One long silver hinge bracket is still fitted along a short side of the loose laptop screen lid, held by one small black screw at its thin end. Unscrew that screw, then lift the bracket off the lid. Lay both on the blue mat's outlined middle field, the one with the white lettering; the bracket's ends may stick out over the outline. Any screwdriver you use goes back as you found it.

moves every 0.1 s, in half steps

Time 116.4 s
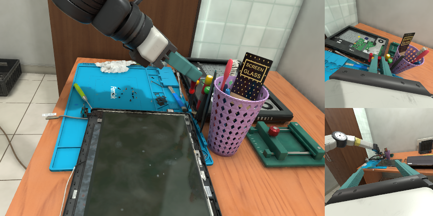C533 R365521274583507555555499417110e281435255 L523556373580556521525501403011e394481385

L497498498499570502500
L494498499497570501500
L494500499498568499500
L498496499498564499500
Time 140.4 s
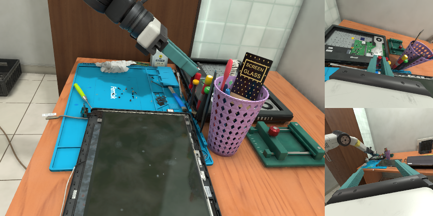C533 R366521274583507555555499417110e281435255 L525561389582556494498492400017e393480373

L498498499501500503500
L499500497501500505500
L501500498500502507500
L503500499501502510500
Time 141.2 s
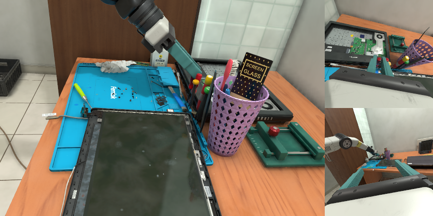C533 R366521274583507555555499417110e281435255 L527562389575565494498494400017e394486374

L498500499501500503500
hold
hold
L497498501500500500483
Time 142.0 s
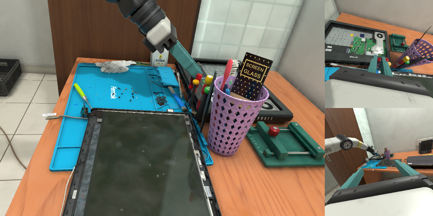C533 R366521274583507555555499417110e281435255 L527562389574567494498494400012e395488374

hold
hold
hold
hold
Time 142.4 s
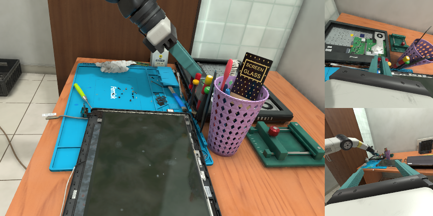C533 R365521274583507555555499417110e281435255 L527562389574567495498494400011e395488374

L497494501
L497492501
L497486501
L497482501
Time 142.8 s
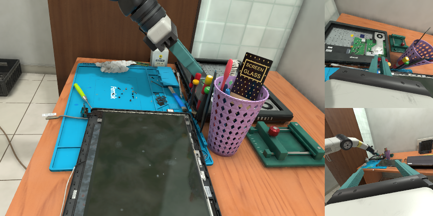C533 R366522274583507555555499417110e281435255 L527561389574567494498494400011e395488374

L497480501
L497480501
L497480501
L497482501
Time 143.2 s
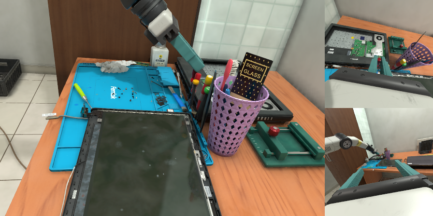C533 R366521274583507555555499417110e281435255 L527557389574567494498494400012e394486374

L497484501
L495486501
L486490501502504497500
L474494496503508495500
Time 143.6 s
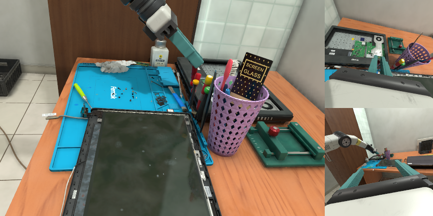C533 R366522274583507555555499417110e281435255 L526555389575565493496495400013e394482373

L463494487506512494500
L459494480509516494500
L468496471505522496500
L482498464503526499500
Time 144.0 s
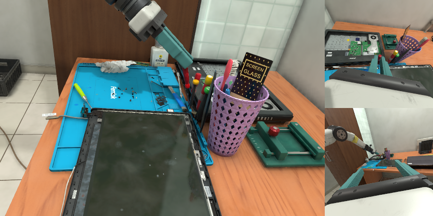C533 R365521274583507555555499417110e281435255 L520554384576563486482500402011e391471375

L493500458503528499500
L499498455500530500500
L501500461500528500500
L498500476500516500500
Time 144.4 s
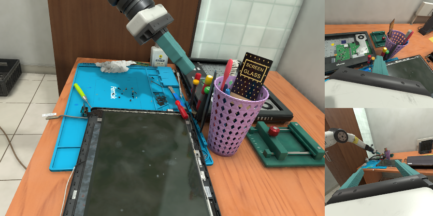C533 R366522274583507555555499417110e281435255 L520555375572563471463501407000e392474377

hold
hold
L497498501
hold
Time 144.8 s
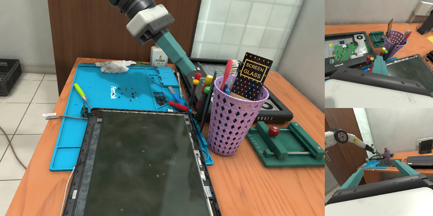C533 R366521274583507555555499417110e281435255 L520555374572563471462500407000e392475378

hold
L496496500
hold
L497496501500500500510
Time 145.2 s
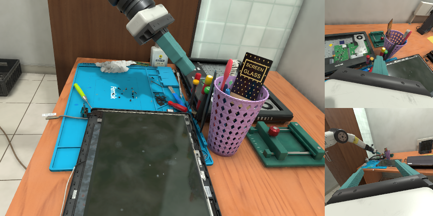C533 R366521274583507555555499417110e281435255 L520555374572563471462500407000e392474378

L495504504501504498506
L489512510504510498508
L483524516507516497500
L480530521507520497500
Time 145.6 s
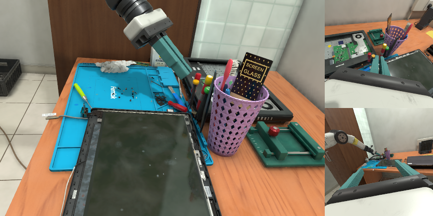C533 R365521274583507555555499417110e281435255 L518559377570563467454504411006e393476381

L479536527507522497506
L478534524508524495510
L478534524508524495500
L480536525507522497500
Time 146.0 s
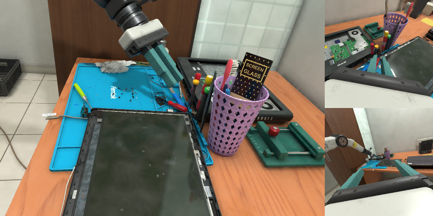C533 R365521274583507555555499417110e281435255 L514567383565563458440511421016e394482388

L485532517505516499500
L489528510504510498500
L495522504501506498500
L497520501
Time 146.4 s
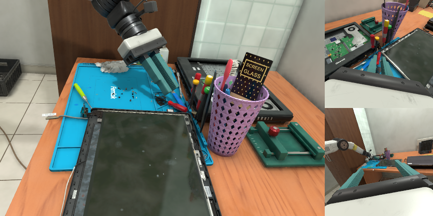C533 R366521274583507555555499417110e281435255 L513574385563564455434513426016e395489392

L499514497
L499510497
L498504499
hold
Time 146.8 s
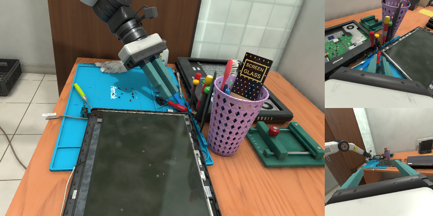C533 R366521274583507555555499417110e281435255 L513576384563564455434513426016e395492393

hold
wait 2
L498502499
L500506500
L501512498
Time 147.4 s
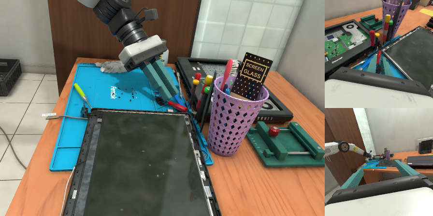C533 R366521274583507555555499417110e281435255 L514578384563564455434513426016e395493393

L502514497
L501512498
L498510499501500498500
L498506499
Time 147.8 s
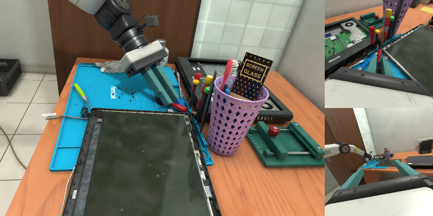C533 R366521274583507555555499417110e281435255 L514581384563564455434513426016e395497393

L498502499
hold
hold
L496498500500500500484
hold
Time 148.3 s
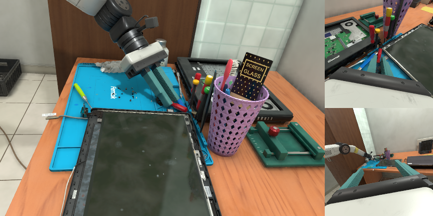C533 R366521274583507555555499417110e281435255 L514582384563564455434513426016e395498393

hold
hold
hold
hold
hold
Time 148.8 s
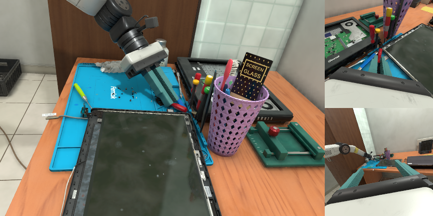C533 R366521274583507555555499417110e281435255 L514582384563564455434513426011e395498393

L496494500
L496490500
L497484501
L497480501
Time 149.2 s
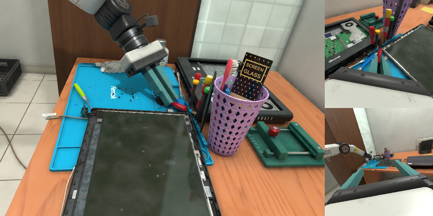C533 R366522274583507555555499417110e281435255 L514580384563564455434513426011e395497393

L492476505
L489476507
L489478507
L490482505
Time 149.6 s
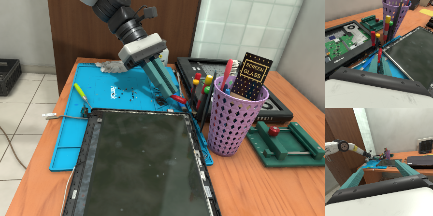C533 R366521274583507555555499417110e281435255 L513576385563563455434513426011e395491393

hold
hold
hold
hold
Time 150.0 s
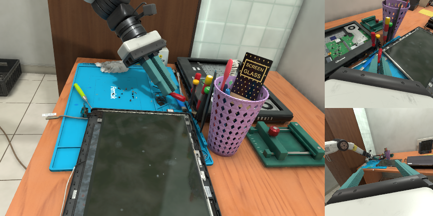C533 R366522274583507555555499417110e281435255 L512575386563564455434513426011e395490393

L485496502499506502500
L470496503501512503500e500496500
L454498503501518505500
L442500502501522505500
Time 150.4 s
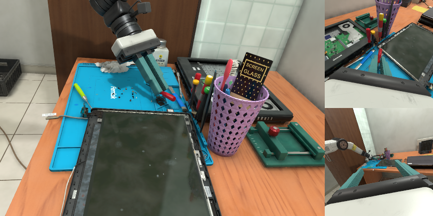C533 R366522274583507555555499417110e281435255 L505575386556566450427512433011e394488394

L438498507501524505500
L438498507500526507500
L438498507500526507500
L438498507500526507500
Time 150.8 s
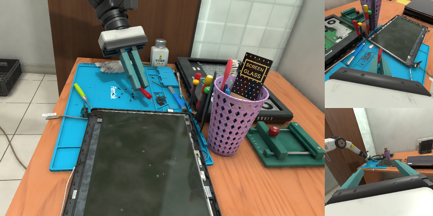C533 R366521274583507555555499417110e281435255 L492575388543568441415509448011e393484397

L438500507500526507500
L438500507502526508500
L439498505502526508500
L439498505500526507500e501506503
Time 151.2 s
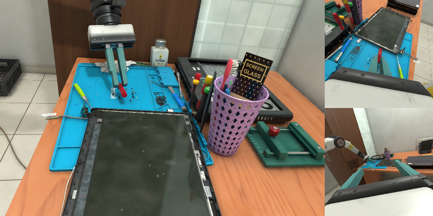C533 R366521274583507555555499417110e281435255 L479576389527571435406504465011e393482400

L440500506500526507500
L444502503501524505500
L459508506500516504500
L477514503501508503500
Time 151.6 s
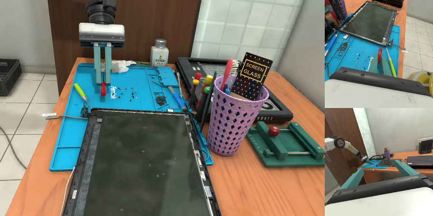C533 R366521274583507555555499417110e281435255 L469578390515572432402500479011e393482401

L488518500
L494518499500502500500
L497516501
L500510500
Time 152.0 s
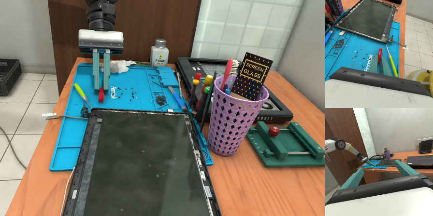C533 R366522274583507555555499417110e281435255 L469582390513572432402500481011e393486401

L498504499
L498502499
L498500499
L497500501500500500510
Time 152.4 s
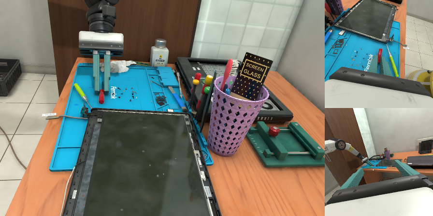C533 R366521274583507555555499417110e281435255 L469582390513572432402500481011e393487402

L497500501500500500507
hold
hold
hold
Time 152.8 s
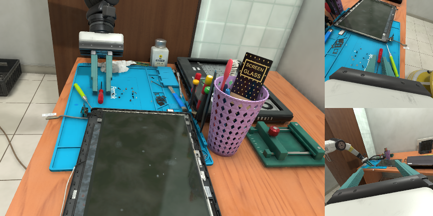C533 R366521274583507555555499417110e281435255 L469583390513572432402500481018e393487402

hold
hold
hold
hold
